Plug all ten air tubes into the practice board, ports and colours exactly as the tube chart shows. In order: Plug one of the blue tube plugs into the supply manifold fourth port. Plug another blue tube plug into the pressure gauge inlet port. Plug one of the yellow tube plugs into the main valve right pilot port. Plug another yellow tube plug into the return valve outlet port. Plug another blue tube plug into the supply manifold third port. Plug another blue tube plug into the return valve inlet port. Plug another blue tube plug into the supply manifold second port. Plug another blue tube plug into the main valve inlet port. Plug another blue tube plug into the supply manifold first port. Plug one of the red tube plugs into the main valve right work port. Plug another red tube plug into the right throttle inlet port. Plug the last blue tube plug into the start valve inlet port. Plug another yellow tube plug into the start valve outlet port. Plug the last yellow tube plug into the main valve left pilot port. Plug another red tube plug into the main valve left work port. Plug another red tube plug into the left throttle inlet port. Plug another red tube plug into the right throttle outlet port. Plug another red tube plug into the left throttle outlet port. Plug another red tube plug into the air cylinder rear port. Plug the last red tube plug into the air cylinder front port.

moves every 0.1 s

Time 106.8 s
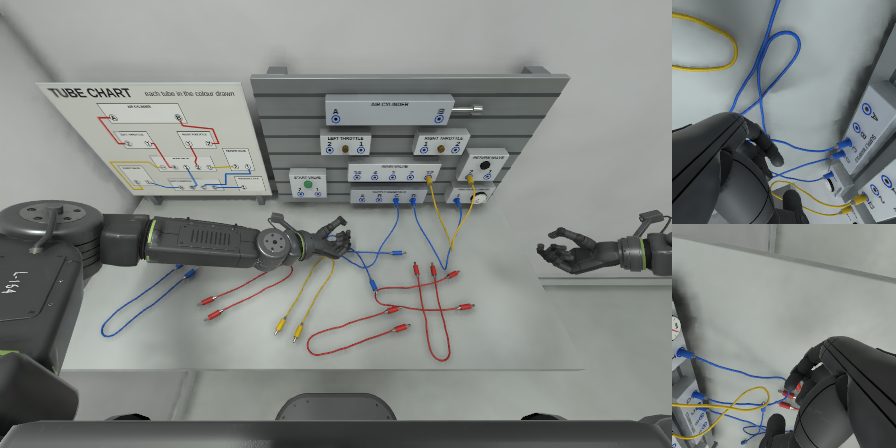C551 R615614330415502552499600495014t514521590i514559592m506536562r491534556l482533550e631554243 L510620344582478553474403500014t514479590i514441592m505464563r492467556l482468550e408570297 E500552

B499500501
B495496509
B488489524
B479481542
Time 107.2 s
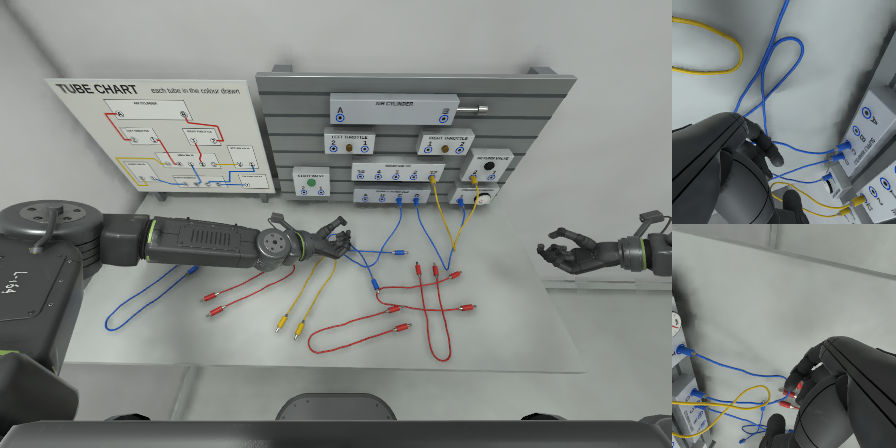C551 R615614330415502552500600495014t514521590i514559592m506536562r491534556l482533550e632554242 L510620344582478553474403500014t514479590i514441592m505464563r492467556l482468550e409570296 E500552

B472474556
B468470564
B467468567
B468469565
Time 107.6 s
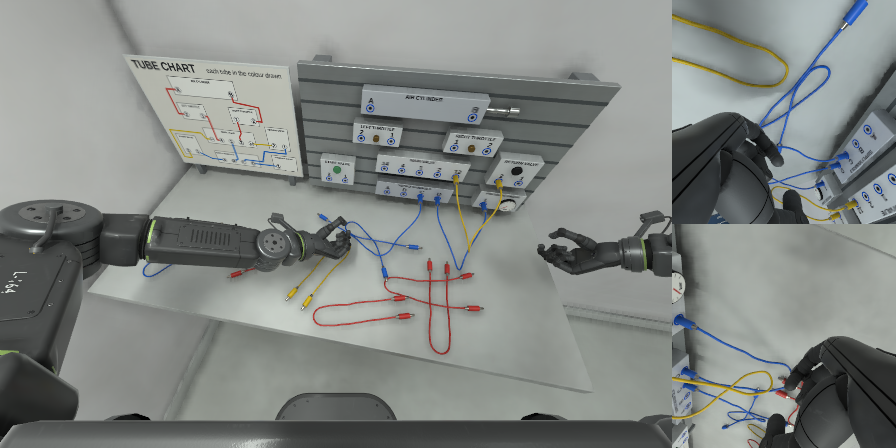C551 R615614330415502552499600495014t514521590i514559592m506536562r491534556l482533550e631554244 L510619344582478553474403499014t514479590i514441592m505464563r492467556l482468550e408570298 E500552

B471473558
B477480546
B486487530
R497498500
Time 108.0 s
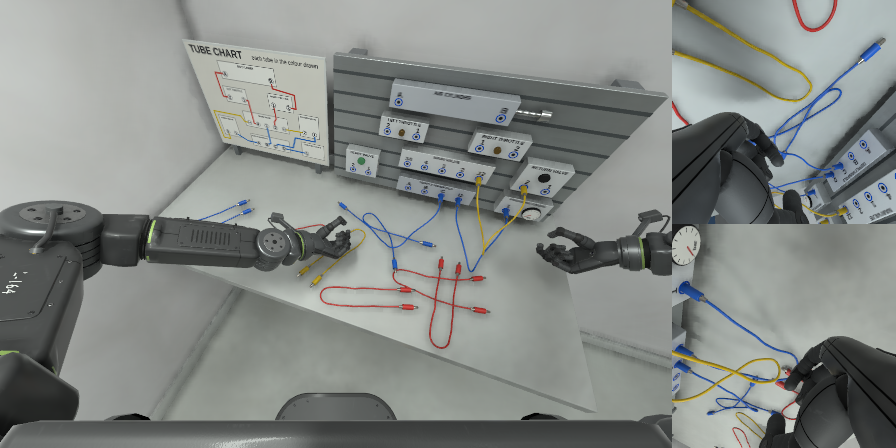C551 R614614331415502552499600495014t514521590i514559592m506536562r491534556l482533550e631555245 L509619345582478553474403499014t514479590i514441592m505464563r492467556l482468550e407570298 E500552

hold
hold
hold
hold
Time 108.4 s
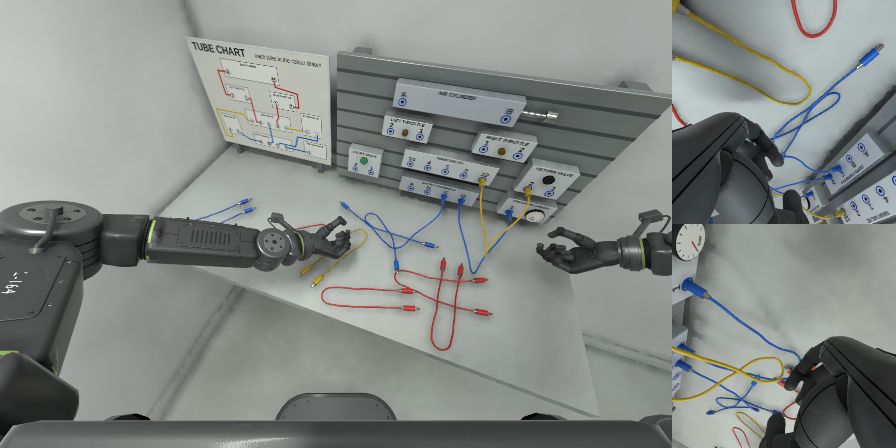C551 R615614330415502552499600495014t514521590i514559592m506536562r491534556l482533550e632554243 L510620344582478553474403500014t514479590i514441592m505464563r492467556l482468550e408570297 E500552

hold
hold
hold
hold
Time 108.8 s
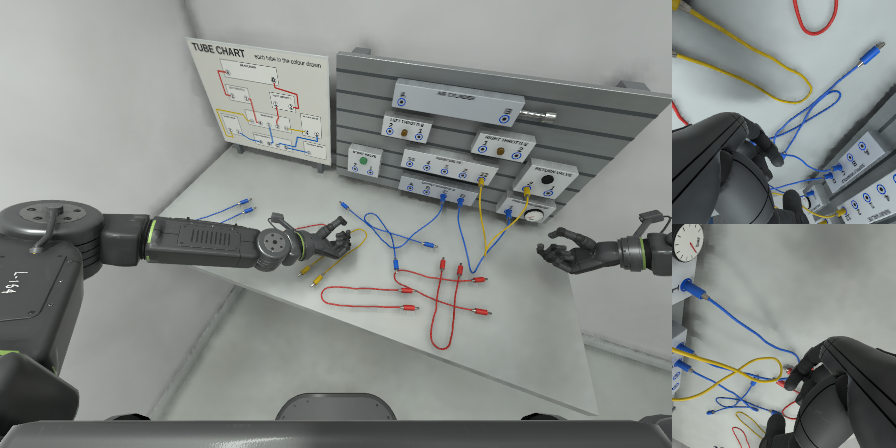C551 R615614330415502552499600495014t514521590i514559592m506536562r491534556l482533550e631554243 L510620344582478553474403500014t514479590i514441592m505464563r492467556l482468550e408570297 E500552

hold
hold
R473503502494492492500 L477493492506504505500
R447507506489485484500 L455486486512508510500
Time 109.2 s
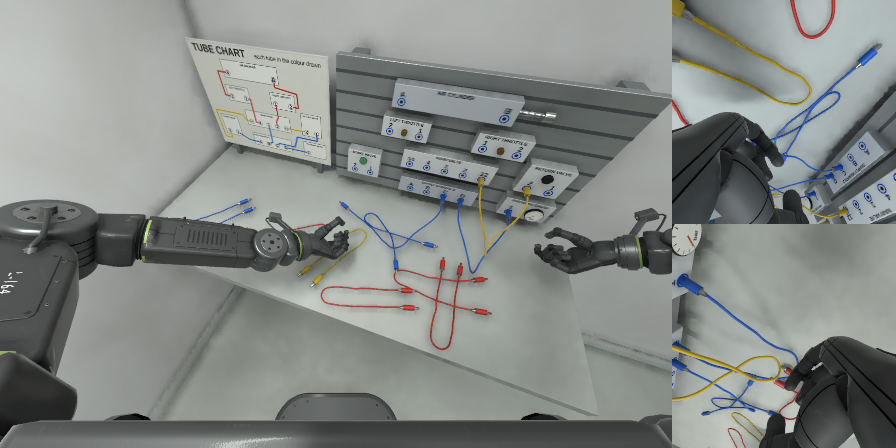C551 R611615331413506549503600492014t514521590i514559592m506536562r491534556l482533550e631554244 L507619343583479551477403497014t514479590i514441592m505464563r492467556l482468550e407569297 E500552

R426509511487480477500 L436481480516511514500
R419508515489478473500 L429479477518513515500
R418507519493478472500 L429478476519514516500
R419506522497479471500 L430477476519514516500
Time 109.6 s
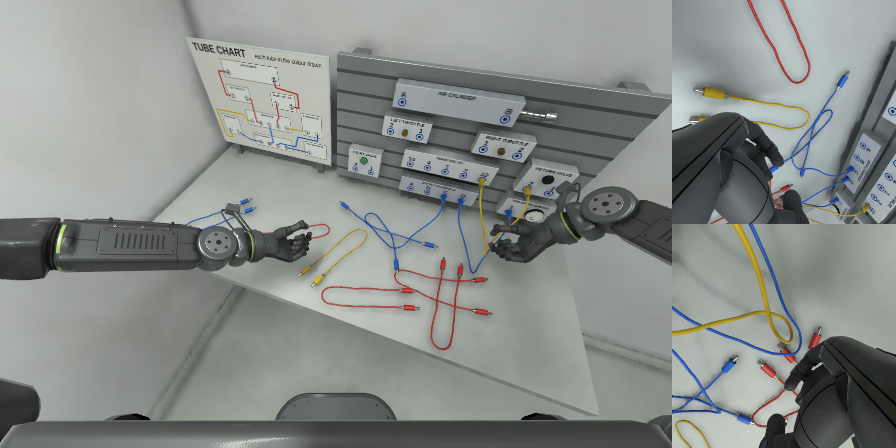C551 R585619335410536524534593485014t514521590i514559592m506536562r491534556l482533550e630559253 L486613336592486536492402480014t514479590i514441592m505464563r492467556l482468550e391558285 E500552

R419505525502480470500e477517561 L430476476519515516500
R419504528506480470500e469515567 L430476477518515515500
R419504531510479470500e461512571 L429476479518516515500
R419505534514479471500e453503573 L428475483518516515500
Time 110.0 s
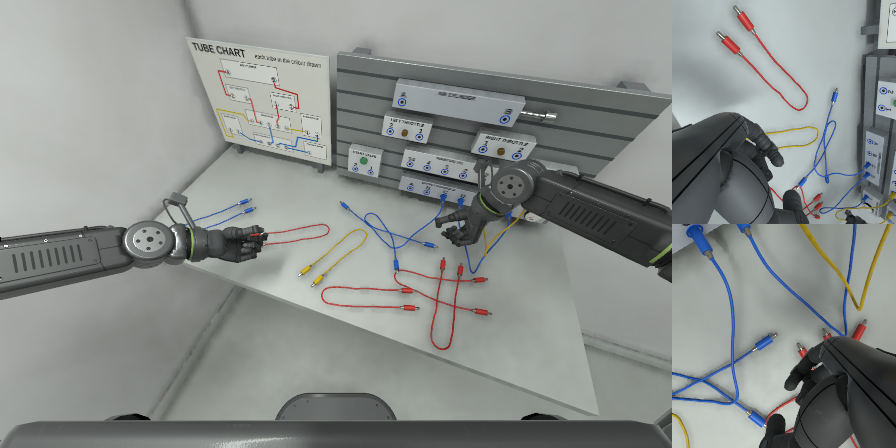C551 R560622343423563507564577501014t514521590i514559592m506536562r491534556l482533550e621564273 L463606328598497518504408462014t514479590i514441592m505464563r492467556l482468550e378553262 E500552

R421508537519479472500e446493572 L428474487517516515500
R425510541524478473500e441494565 L432474491516515513500
R430514544529476475500e438499556 L451481494511511509500
R435518547533475477500e440508544 L473489496
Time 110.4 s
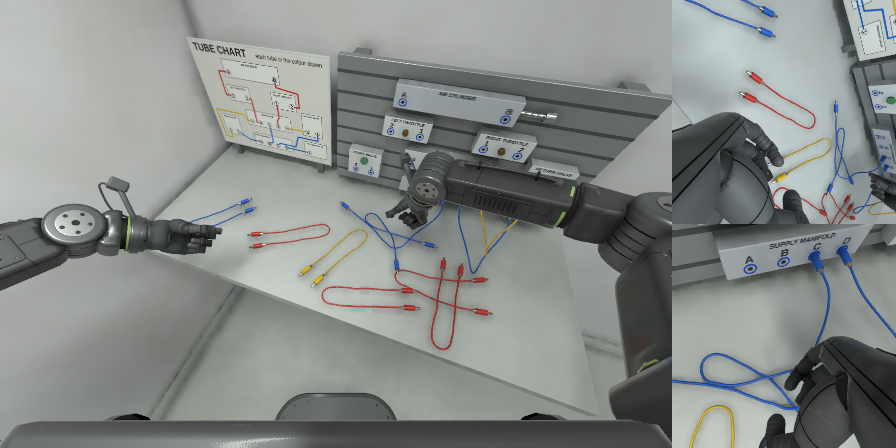C551 R537626357443581510578551537014t514521590i514559592m506536562r491534556l482533550e603563295 L444599325600509504510416447014t514479590i514441592m505464563r492467556l482468550e374553245 E500552

R443523550537474481500e445519532 L490495498
R452527552539473484500e451528521
R464533553538474488500e459534511
R475536551534476491500e464536505
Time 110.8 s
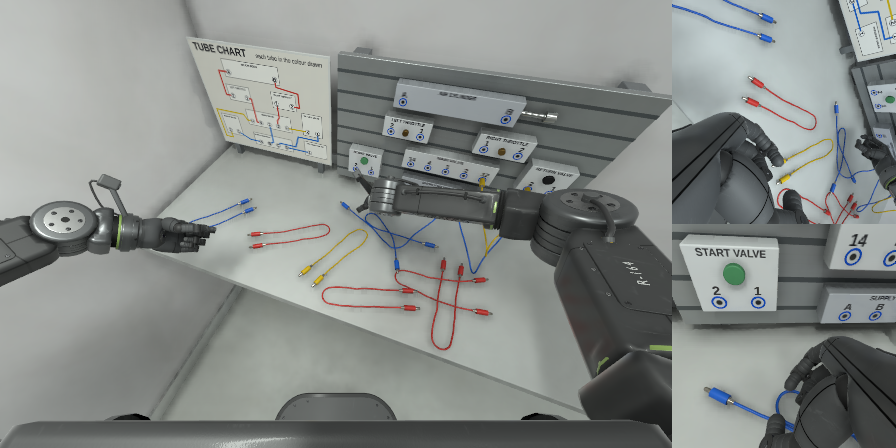C551 R521635375451583528567515572014t514521590i514559592m506536562r491534556l482533550e587570304 L442598325599509503510417446014t514479590i514441592m505464563r492467556l482468550e374553243 E500552

R486529536524483495500e475528501
R495518519514490497500
hold
hold
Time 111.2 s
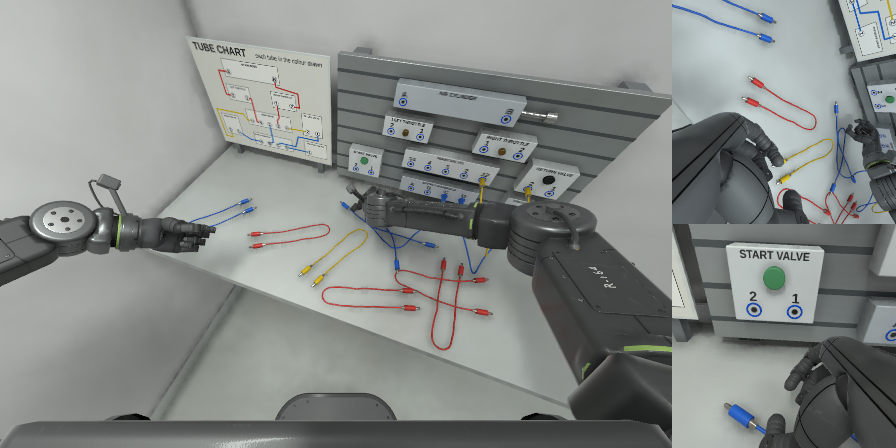C551 R518640382450579536558500581014t514521590i514559592m506536562r491534556l482533550e580576304 L442598325600509503510417446014t514479590i514441592m505464563r492467556l482468550e374553243 E500552

hold
hold
hold
hold
R503500500 L502499499
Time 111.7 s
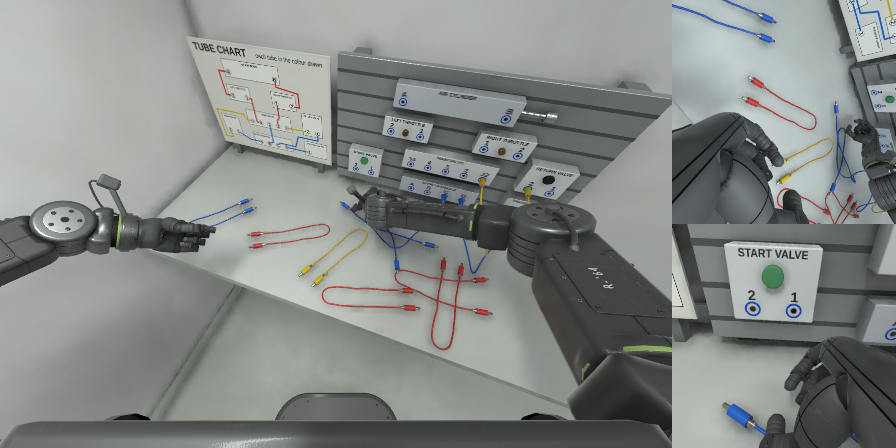C551 R519641382450579536558500581014t514521590i514559592m506536562r491534556l482533550e581577304 L442598325600509503510417446014t514479590i514441592m505464563r492467556l482468550e374553243 E500552

R504501500 L503499499
hold
hold
hold
hold
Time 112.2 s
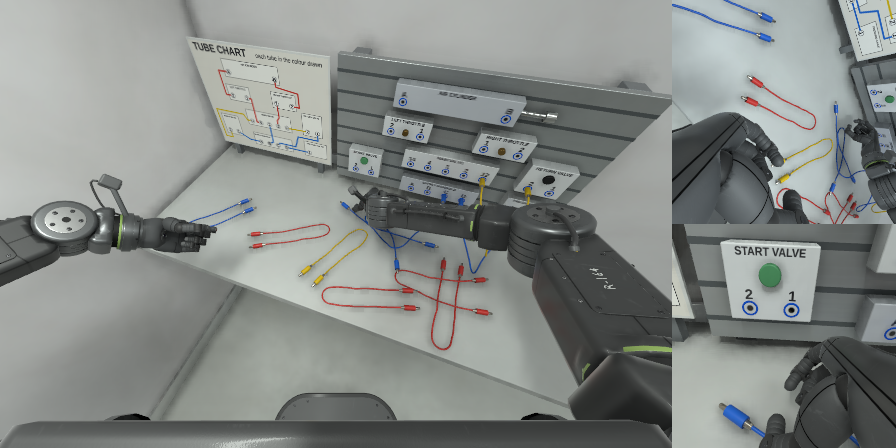C551 R519641382450579536559500581014t514521590i514559592m506536562r491534556l482533550e581577304 L443598325600509503510417446014t514479590i514441592m505464563r492467556l482468550e374553243 E500552

R493502504500499500500t500501500i500499500
R485506509500498501500t500503499i500496499m500500499r500500499l501500499
R480511512500497501500t500502500i500498500m499500500r501500500l501500500
R479515513500497501500i500499500
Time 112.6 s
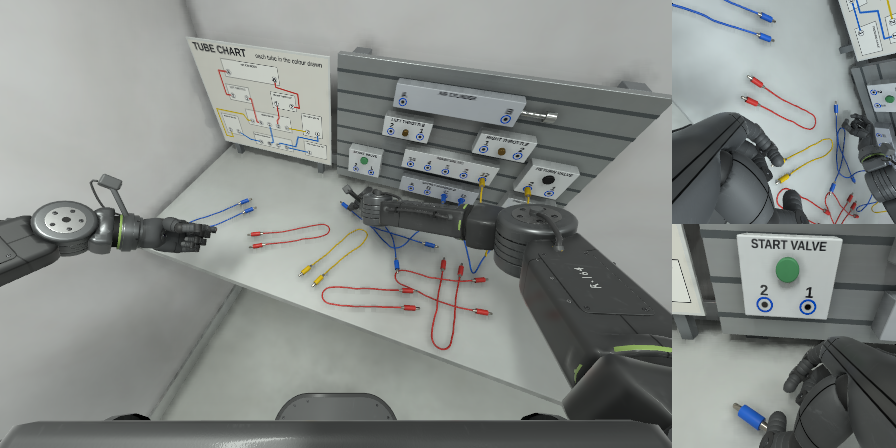C551 R515643385449579535557500582011t514523590i514556591m505536562r492534555l482533550e576578305 L443598325600509503510417446014t514479590i514441592m505464563r492467556l482468550e374553243 E500552

R482519510t500503499i500498499m500500498r500500498l500500499
R487521507500498500500t500499500i500499500m500500501r499500500l500499500
R492520504t500501499i500497499m501500500r500500499l500500499
R497516502t500499501i500500501m500500502r500500501l500500501
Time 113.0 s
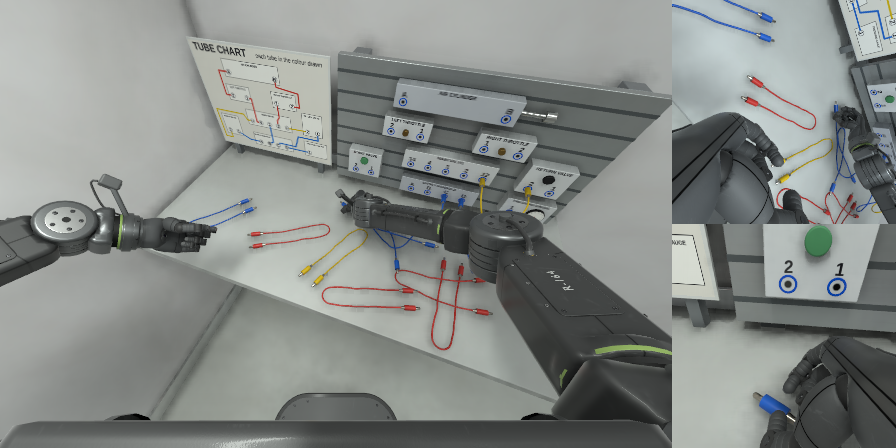C551 R510650388448579533555501584009t514524590i515554591m505536562r492534555l482533549e568583305 L443598325600509503510417446014t514479590i514441592m505464563r492467556l482468550e374553243 E500552

R499510500
hold
hold
hold
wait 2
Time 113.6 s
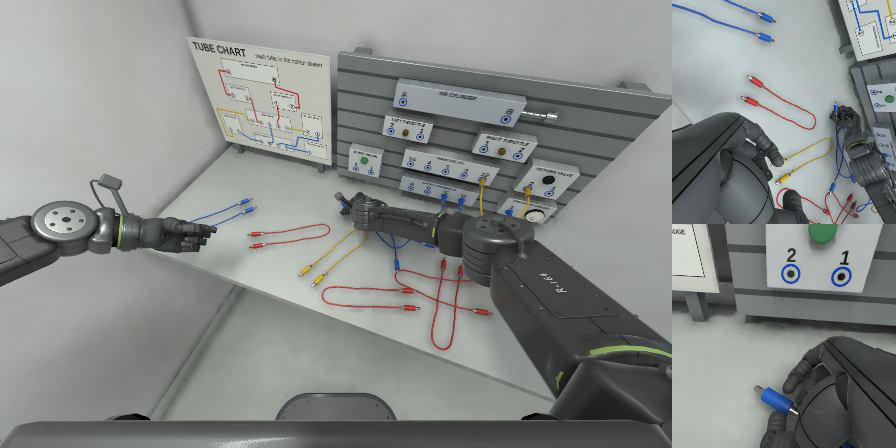C551 R510652388448579533555501584010t514523591i515555592m505536563r492534555l482533550e566584304 L443598325600509503510417446014t514479590i514441592m505464563r492467556l482468550e374553243 E500552

hold
R500499499
Re497497502
hold
Rl501500500
hold
